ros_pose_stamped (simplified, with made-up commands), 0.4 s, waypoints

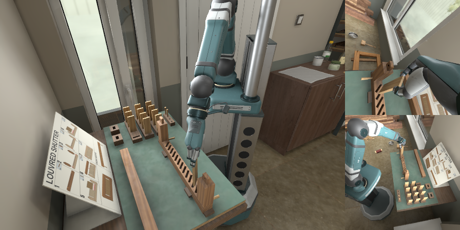R 173 581 202, 2 0 -100, 19 98 0, 19, tips 15 24 124, 15 70 125, 6 45 63. Base. Camera 146 1014 649, 18 -83 -53, -98 -18 -5
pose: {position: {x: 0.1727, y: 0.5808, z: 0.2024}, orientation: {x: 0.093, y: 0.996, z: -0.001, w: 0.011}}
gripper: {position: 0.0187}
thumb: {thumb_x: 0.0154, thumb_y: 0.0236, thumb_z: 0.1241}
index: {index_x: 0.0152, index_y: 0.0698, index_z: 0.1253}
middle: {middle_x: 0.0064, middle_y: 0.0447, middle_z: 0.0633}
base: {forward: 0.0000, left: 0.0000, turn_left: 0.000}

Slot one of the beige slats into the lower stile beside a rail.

pose: {position: {x: 0.1610, y: 0.5888, z: 0.1824}, orientation: {x: 0.091, y: 0.996, z: 0.002, w: 0.010}}
gripper: {position: 0.0047}
thumb: {thumb_x: 0.0153, thumb_y: 0.0330, thumb_z: 0.1223}
index: {index_x: 0.0163, index_y: 0.0608, index_z: 0.1235}
middle: {middle_x: 0.0065, middle_y: 0.0447, middle_z: 0.0632}
base: {forward: 0.0001, left: 0.0000, turn_left: 0.000}
